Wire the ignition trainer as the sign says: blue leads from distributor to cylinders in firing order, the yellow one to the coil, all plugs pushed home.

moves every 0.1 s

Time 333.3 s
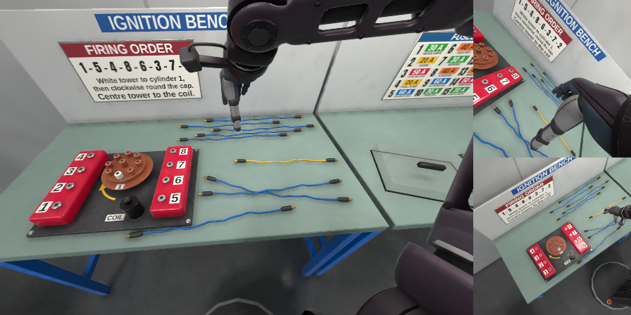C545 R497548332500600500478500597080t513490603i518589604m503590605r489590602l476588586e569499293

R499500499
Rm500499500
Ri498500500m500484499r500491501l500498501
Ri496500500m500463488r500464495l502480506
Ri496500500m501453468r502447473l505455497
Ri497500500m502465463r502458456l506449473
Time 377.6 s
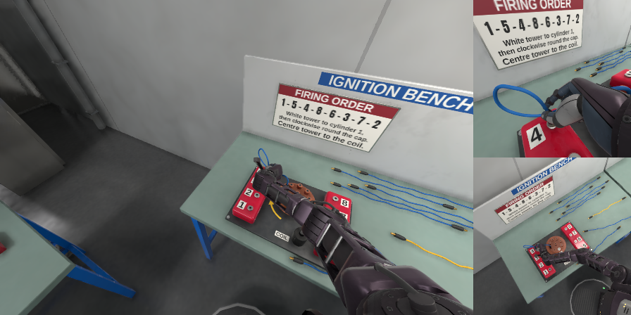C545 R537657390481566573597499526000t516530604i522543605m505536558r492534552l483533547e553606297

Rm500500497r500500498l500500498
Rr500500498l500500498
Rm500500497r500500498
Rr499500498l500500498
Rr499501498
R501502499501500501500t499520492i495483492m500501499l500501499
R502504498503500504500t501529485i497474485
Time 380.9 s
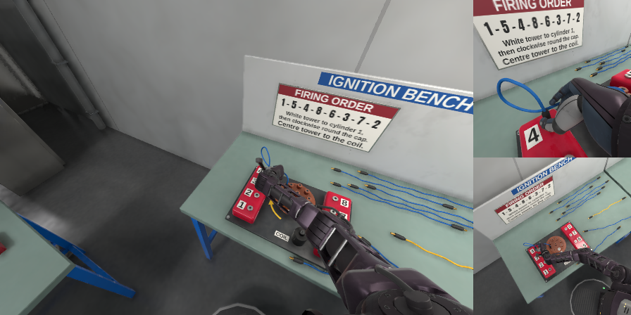C545 R538656389479566572596500528017t513519604i512560605m505537562r492534556l482533550e555608294

Rm501500500
R500499500
Rr500499499
hold
hold
hold
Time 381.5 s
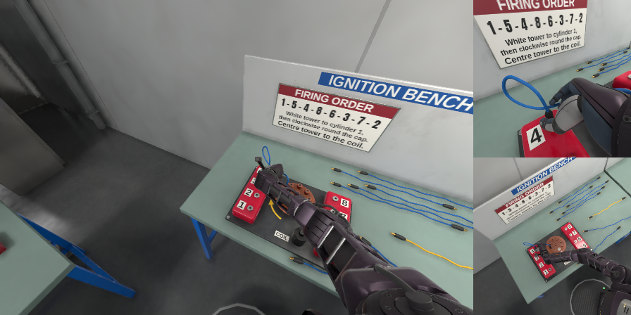C546 R538656390479567571596499529016t513519604i512560605m506537562r492533555l482533550e554607295

Rr499500500
R499499499
R499497499
Rt500503500i500496500r500501500
hold
Rt500503500i500496500
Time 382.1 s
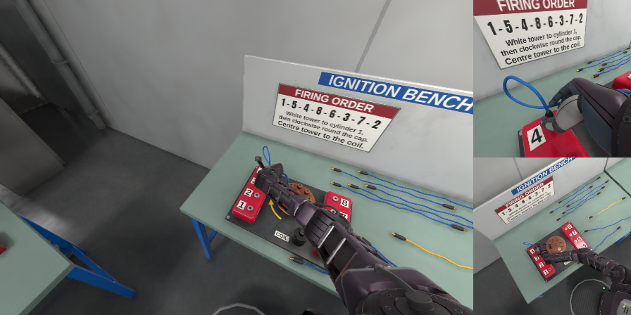C546 R538656390479567571596499529012t513521604i512557605m506537562r491534555l482533550e554607295

Rt500503500i501496500
Ri501496500
Rt499503500i500496500
Rt500503500i500496500
Rt500503500i500496500
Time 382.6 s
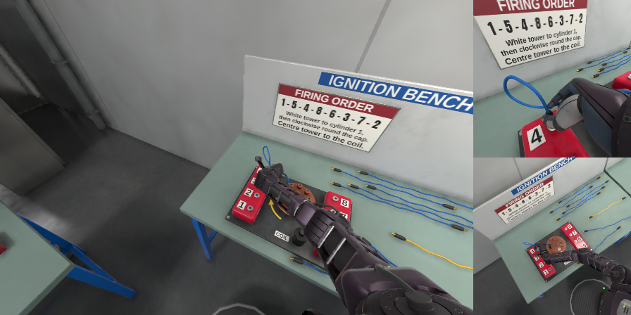C546 R538656390479567571596499529006t513525604i513551605m506537562r491534555l482533550e554607295

Rt500503500i500496500
Rt500503500i501496500
Rt500503500i501495500
Rt500499500i501495500
Rt500503499i500496498
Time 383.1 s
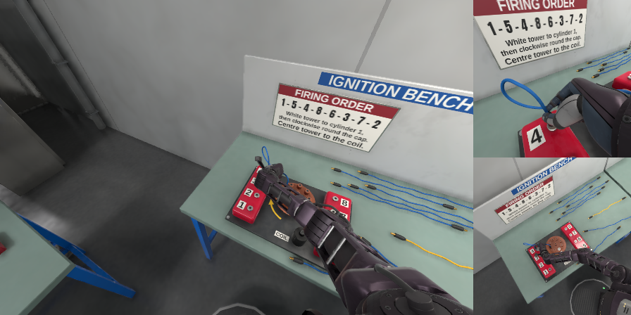C546 R538656390479567571596499529001t513528604i514546606m506537562r491534555l482533550e554607295

Rt500508498i501492497m500500498r500500498l500500498
Rt501507499m500500497
R499501499i501494498r500500498l501500498
R499502499m500500497r500500498l501501498
R499503499t500506498i501493498r500500498
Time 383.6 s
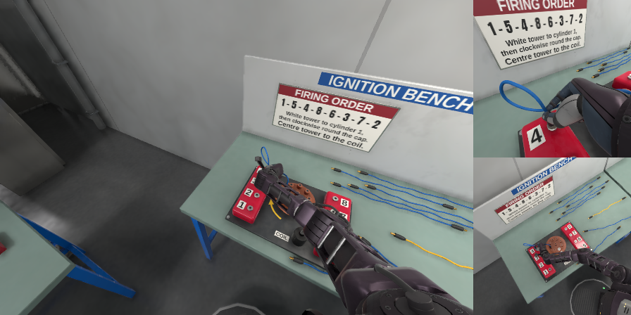C545 R537656390479567572596499529000t513530604i514545605m506537559r491534552l482534547e554607296

R499504500t500507498m500500497r500500498l500500498
R499505500i501492497r500500498l500500498
R499506498501500500500m500500498r500501498
R499506496505500500500
R499506496506500501500r500501500
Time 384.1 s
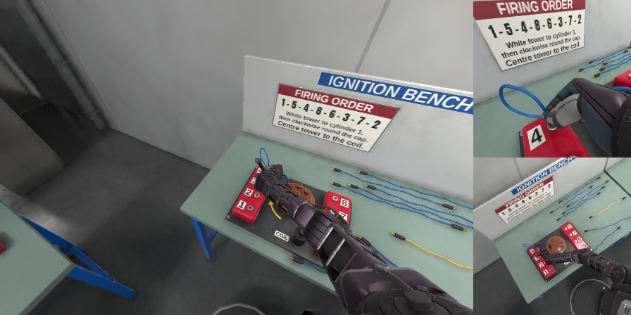C545 R538656390479563575596498529000t514529604i514545605m506537556r492535550l482534545e554608295

Rm500500501l500500501
Rr500500501
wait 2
R500503499t499507498i501494498m500500501
R500502499t498502499i500500499m500500503r500500502l501500501
R500501499t498497500i499506500m499500505r500499504l500500501
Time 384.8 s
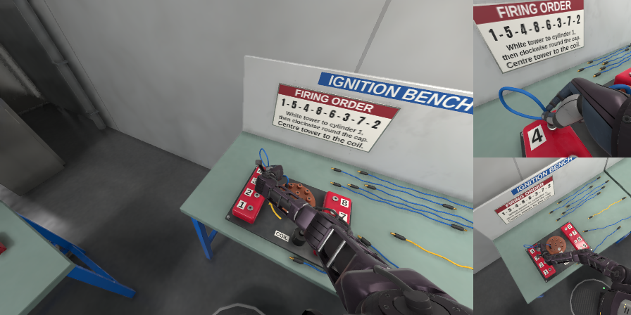C545 R538656390478562576596498529000t514529604i514546605m506537559r492534552l482534546e554609294

Rt498496500i499508500l500500501
R500500501496500499500t498496500i499508500m500500502r500499503l500500501
R499498502493500499500m500500501r500500502l500500501
R499498502494500500500t500499500i500502500r500500502l500500501
Rl501499503
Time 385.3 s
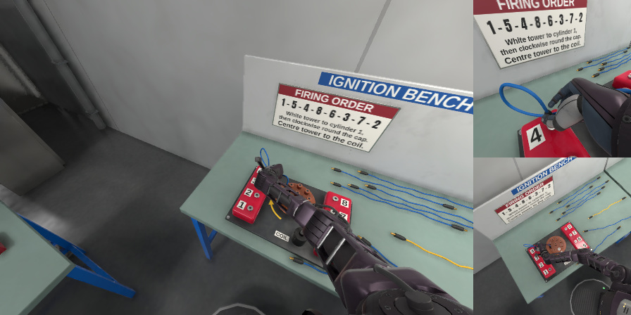C546 R538657390479567571596500529007t513525604i513554605m505537562r492533556l482534548e553607295

Rr500501500l501499502
Rr500500499
Rr500500499
R499498499
R498497500
R498498500t500505500i500497500
R498500500
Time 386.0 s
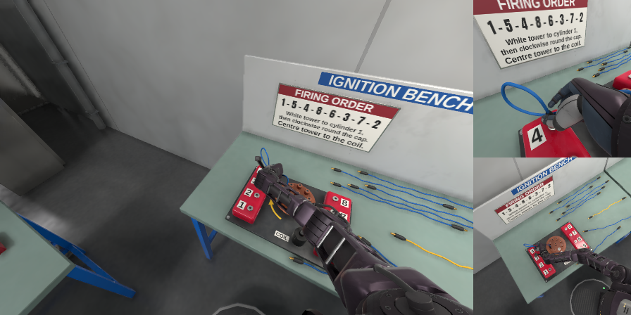C546 R537656390478567571596500529006t513526604i513553605m505537562r492533555l482533550e553607295

R499502499
R499503499t500504500i500497500
R499503497503500501500t500499500i500497500
R500503495507500503500t500501500i499500500
R501503495508500504500t500508498i501494498m500500499r500500499
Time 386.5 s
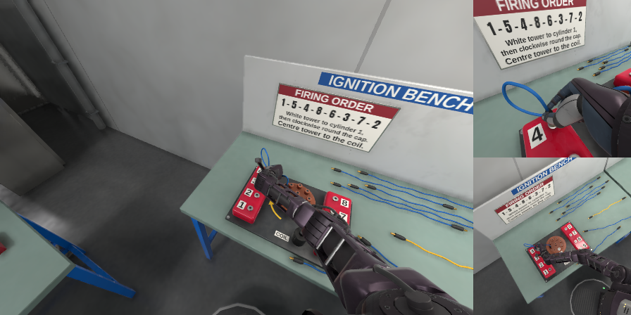C545 R537657390478565573596500529002t513529605i513550605m505537562r492533555l482533550e553608294

Rt500514496i502489496m500500497r500500497l500500498
Rt500516494i502486495
Ri502486495m500500497l501500498
Rm500500497r500500498l501500498
R500502498t501518493i503483493r500500498
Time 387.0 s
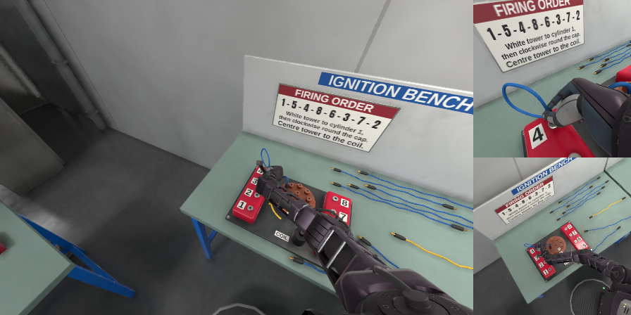C545 R537657390476560576596501529000t514531604i513550605m505537558r492533552l483533547e554609293

R500504498502500501500t502527486i505474486m500500497r500500498l500500498
R500507497503500501500t503531483i506471483r500500498l500500498
R500513497i506471483m500500498r500500498e491507495
R499517497m500500498r500501498l500501498e486508495
R498518498t502531483m500500498e486507496
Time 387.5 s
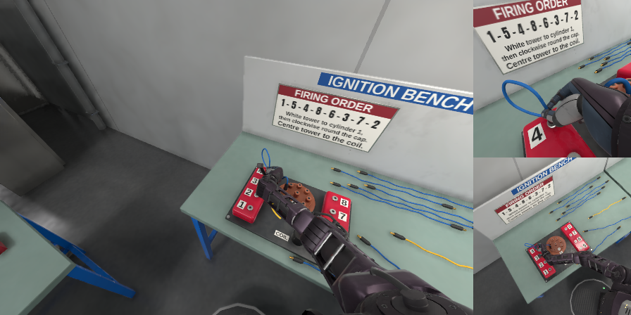C545 R538659390476557579596500529000t517532604i514549605m505537554r492534549l482534544e552611293

Re490505497
R498512500
R499505500m500500499r500501499
R499501500t499522489i503478489m500500501r500500501l500500501
R500498499t497506497i500493497m500500504r500500503
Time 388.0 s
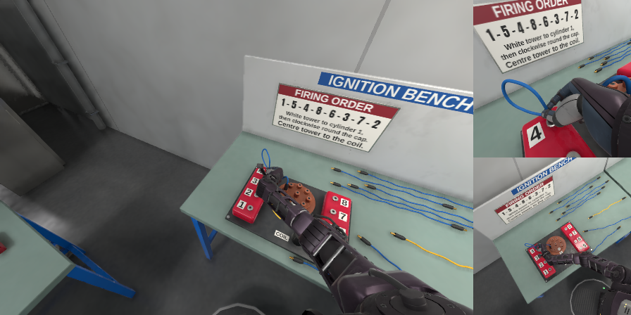C545 R538659389476558578596501529000t516531604i514549605m505537554r492534549l482534544e551612291

R501496495t496489500i498509500m500499508r500499507l500499504
R503495488t497487500i499511500
R505494481t497486501i499512501r499500504
R506493478t499494501i500505501m500500502r499500503l500500501
R504494484t500499500l500500501
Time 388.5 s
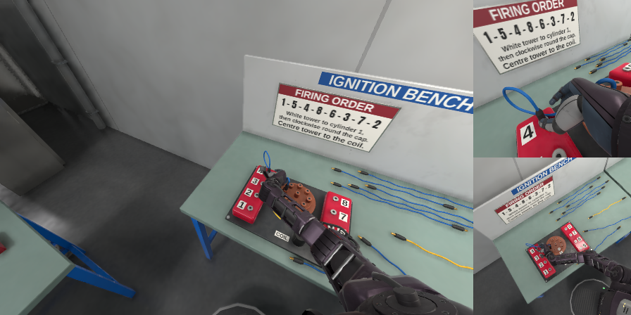C546 R540657383475558578596501529018t512518605i513561605m505536562r491533556l482533548e557614285

Ri500499500l500500501
Ri500499500r500501500l500500502
hold
Rr500500499
R491500494501500500500
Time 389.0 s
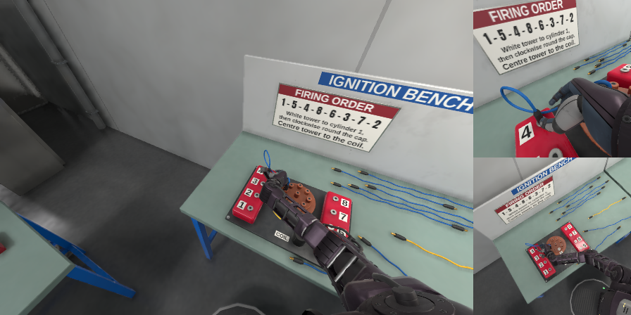C546 R540656382475558578596501530016t513519604i513560605m505536562r491534556l482533550e559614284

R476500489502499498500r501500499
R459502485503497496500
R448505484505496495500e473508497
R443506483505494495500
R445504480505493495500r499500500
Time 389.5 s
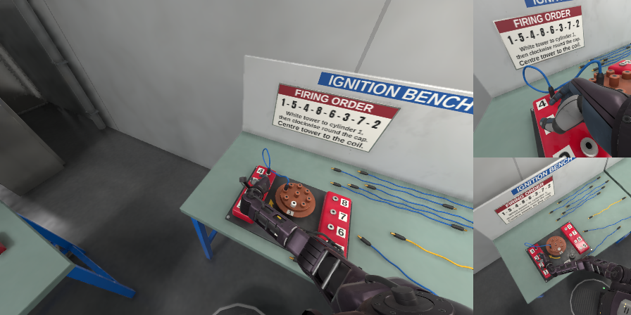C545 R521658376474555579594494535016t513519604i513560605m505536562r492534556l482533550e549618282

R459498471503491495500
R484486461502490496500e518512468
R508477455500489497500
R522472454499488498500
R524471454497486498500
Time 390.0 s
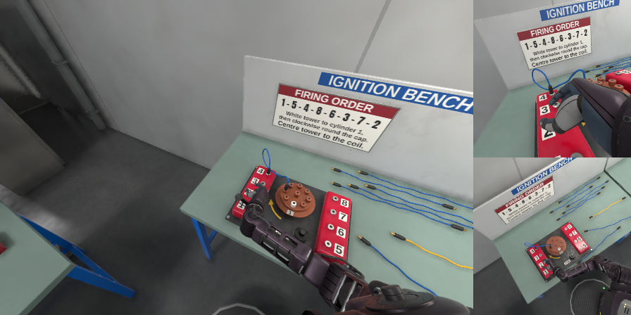C545 R516650356463556574585488551016t513519604i513560605m505536562r491534556l482533550e559622269

R520471453496485498500e563481475
R512473454494483498500
R505477457492482498500
R499484461491482498500
R493492464491483499500
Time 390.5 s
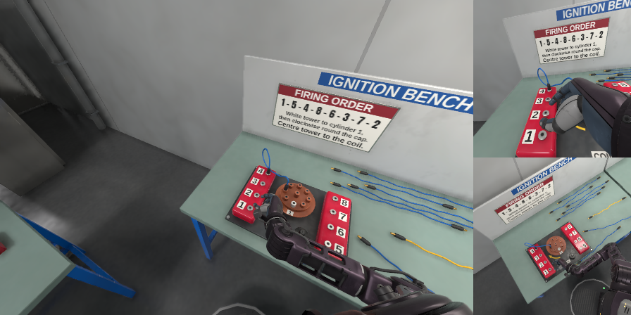C545 R520640336448564557569492572016t513519604i513560605m505536562r491534556l482533550e584611260

R492498473493488499500
R494500486496494500500
R498500496e505495503
hold
hold
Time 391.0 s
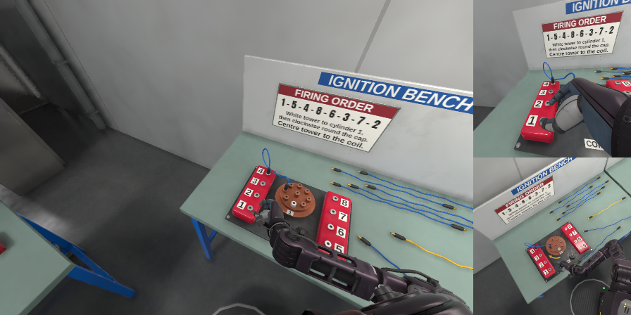C545 R518639328443567547561497579016t513519604i513560605m505536562r491534556l482533550e589607259

hold
B500495495
B500486486
B500476476
B500467467
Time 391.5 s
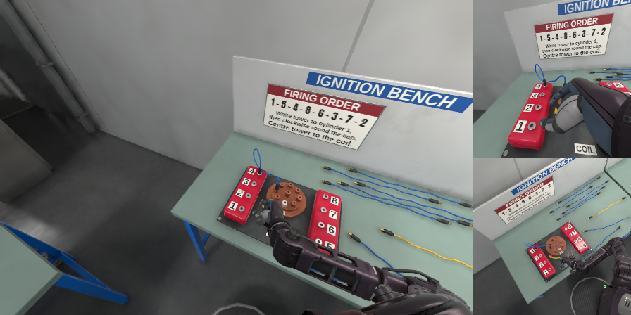C545 R519639329443568547561496579016t513519604i513560605m505536562r491534556l482533550e588607260

B500460459
B499453451
B499447446
B499443442
B498442440
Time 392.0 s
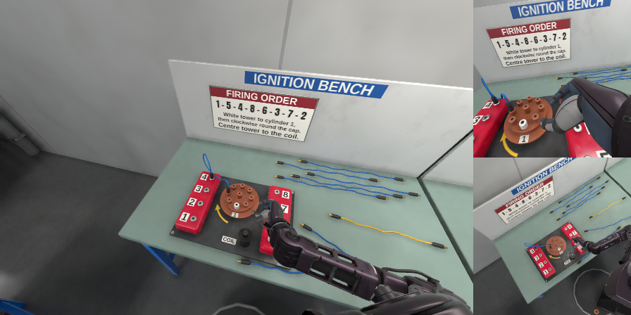C545 R518640328443568546561497579016t513519604i513560605m505536562r491534556l482533550e585607260

B498441439
R498499498 B498442441
B499446444
B499451450
B499457456
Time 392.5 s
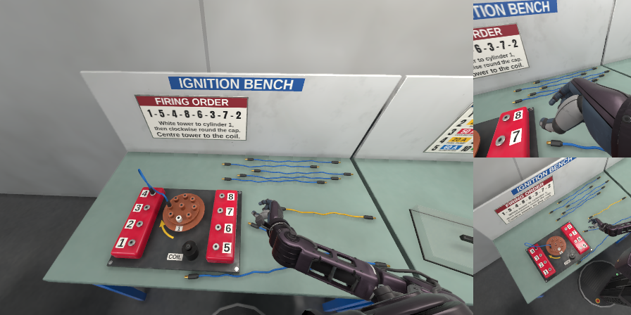C546 R517640328443567546561497580016t513519604i513560605m505536562r491534556l482533550e588608259

B499464463
B500473472
B501482481
B500492491
hold
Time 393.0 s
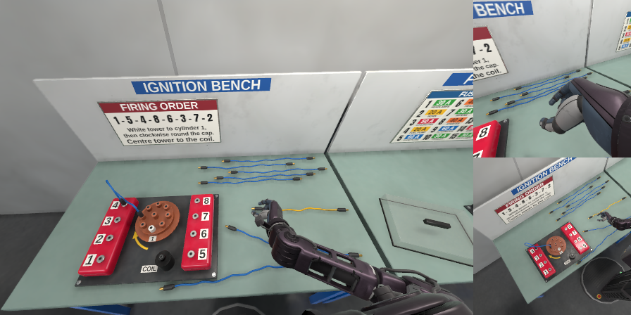C546 R517640328443567546561497580016t513519604i513560605m505536562r491534556l482533550e587608259

hold
hold
hold
R508508509500493500500
R514515517499485500500
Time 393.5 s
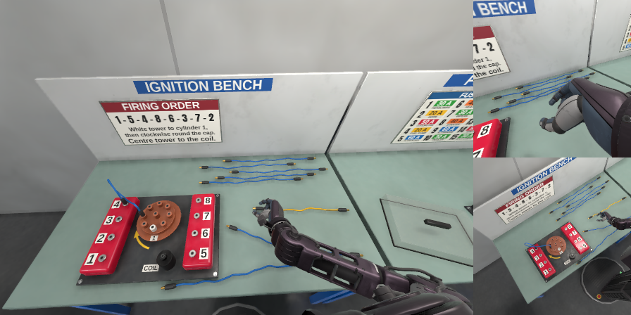C545 R519641330440568543556496583016t513519604i513560605m505536562r491534556l482533550e590606260

R519522524498481499500
R521525526498481499500
R524529528496481498500
R527531529494482497500
R528532529495482496500
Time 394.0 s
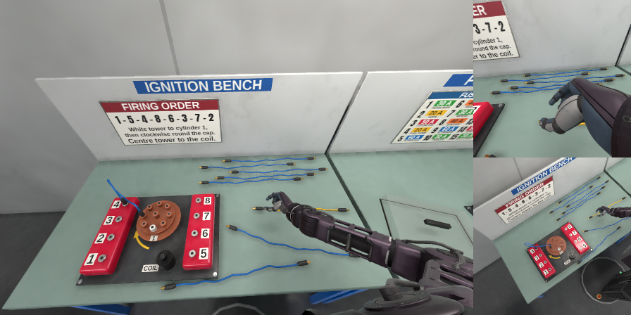C545 R530655343432571518527501596016t513519604i513560605m505536562r491534556l482533550e596595269

R525533527496483496500
R517532523499483497500
R508530518502484497500
R499527510503488498500
R493522504502493499500
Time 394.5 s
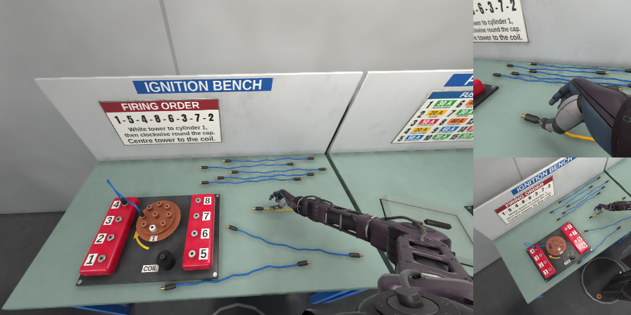C546 R536670351433574501502500600016t513519604i513560605m505536562r491534556l482533550e589595282

R493514500
hold
hold
hold
R490505500i500499500
R480511500500501499500t501507499i501492499r500500499l501500499
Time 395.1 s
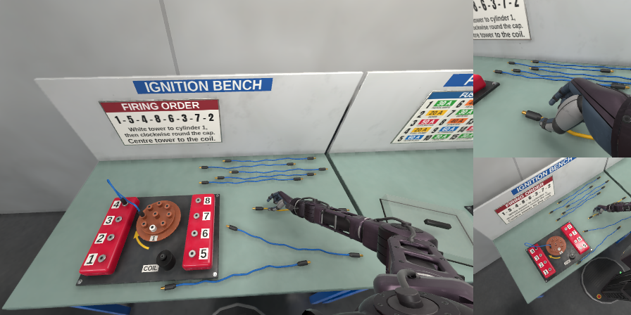C545 R534673351433574501501500600016t513519604i513560605m505536562r491534556l482533550e585598283

R477516500t500501500i500499500r501500500l501500500
R483518500500501499500t501509498i501490498m500500499r500500499l500500499
R490516500500501500500t499498500i499502500m500500501r500500501l500500501
R494513500m500500501
Rt499496501
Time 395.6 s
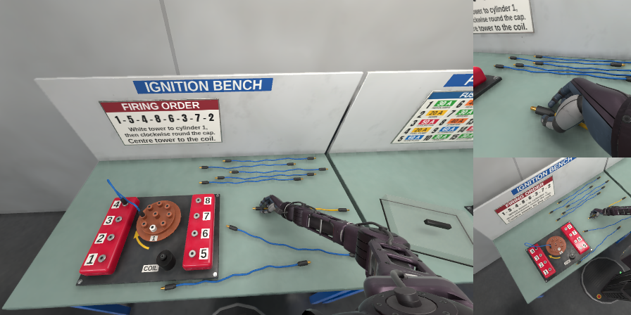C545 R527681352433574502502500600011t513522604i513556605m505536563r492534556l482533550e577605283

R498503499t500498501
Rr500500499
Rt500504500i500496500
Rt499505500
Ri500496500
Rt499504500i500496500
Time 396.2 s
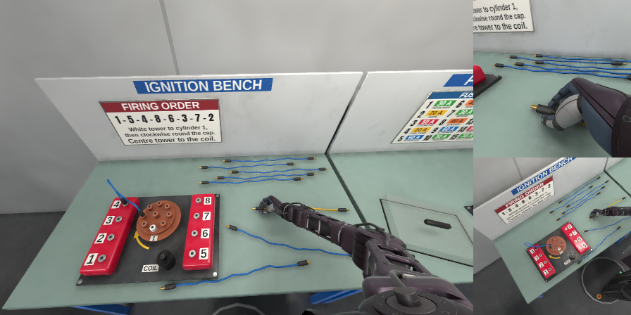C545 R526682352433574502502500600007t513525604i513554605m505536563r492534555l482533550e577606283

Rt499504500i500496500
Rt499504500i500495500
Rt500504499i501495499m500500499l500500499
Rt500514495i502487495m500500498r500500498l500500498
Rt502522490i504479490m500500497
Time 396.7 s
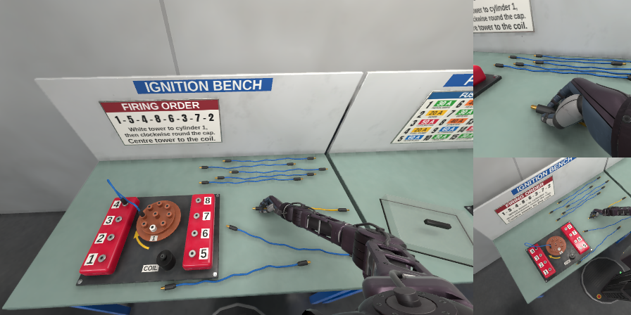C545 R527682352433574502502500600004t514526605i513551606m505536562r492534555l482533550e577606283

Rt502525489i504478489m500500497r500500497l501500498
Rt501517494i503485494m500500497l501501498
Rt500510497i501491497m500500497r500500498
Rr500500498l500500498
Rm500500497r500500498l500500498
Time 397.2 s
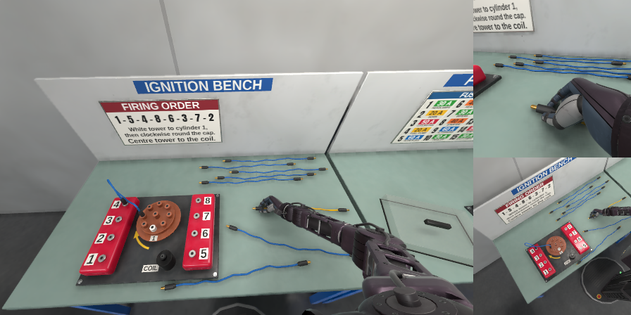C545 R527682351433574502502500600003t514528604i514551605m505537558r492534552l482534547e577606283

Rt500510497r500500498
hold
Rm500500498r500501498l500500498
hold
hold
Rm500501499r500501499l500501499
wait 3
R498489496501498498500
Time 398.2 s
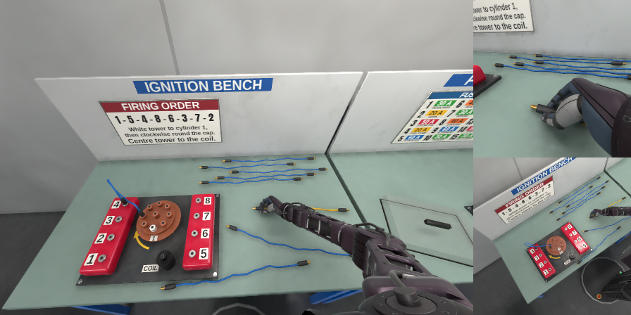C545 R526682351433575502502500600004t514527604i513551605m506538553r492535547l482535543e577606283

R496477491503495497500
R493469482507491494500
R490470475509488492500t502513496i502488496r499501499
R488473471511486490500t502515495i502485495
R488477470511486490500t502518493i502483493
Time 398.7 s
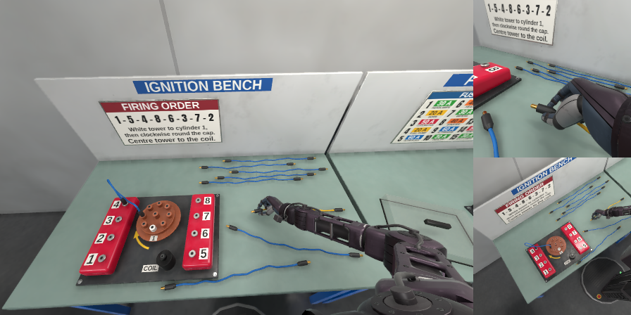C545 R523670343442581501487489599004t513528604i513551605m506538553r491536547l482535543e588599279

R487481470511486491500t502520492i503481492
R487483469511486491500t502522491i504479490e514489492
R486485468512486491500t503523490i505478489
R485486468512486491500i504478490
R483488466512486491500t502520492i503482492m500500499
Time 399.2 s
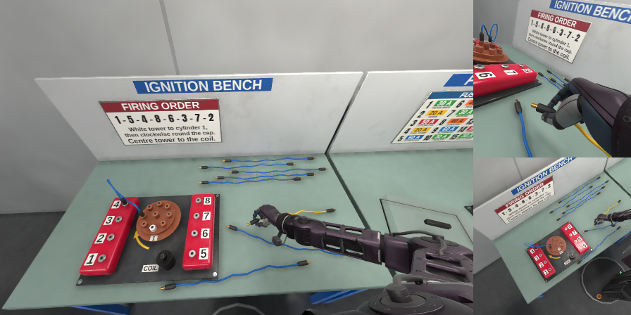C545 R517661326456590507459473587003t514528604i513550605m506538553r491536547l482535543e595594274

R482490465512486491500t501512496i502489496
R478491463512486491500t501510497i502491497
R475492462513486492500
R471492463514487493500
R468492465514487493500t500510497i501490497e491512499
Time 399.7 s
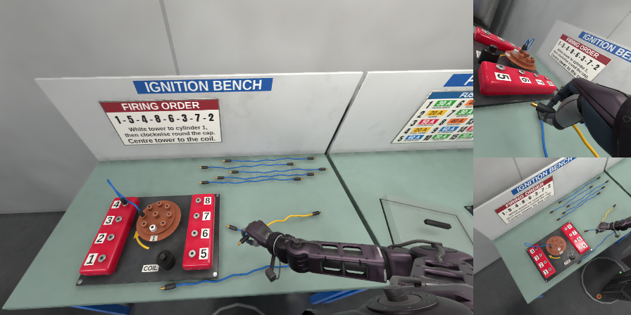C545 R508657310465592517439464570004t514527604i514551605m506538552r491536547l482535543e595596271

R466491469514487493500e488512504
R466489473514487493500
R466488477513487493500
R466487480513486493500
R465487483513486493500
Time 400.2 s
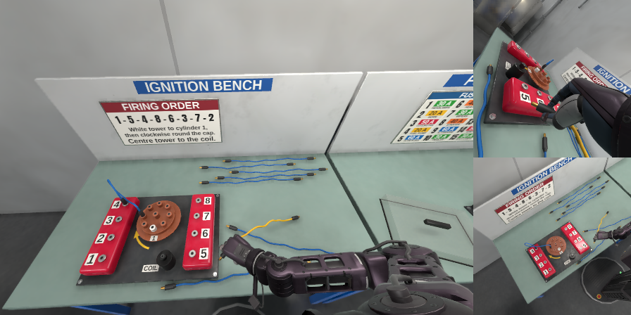C545 R490652297471590533420458543004t514527604i513551605m506537552r491536547l482535543e588603274

R466487486513486492500
R465488489513486492500e472511521
R465490491513486492500e470509522
R464491493513486492500e467508522
R465492495513486492500e465505522
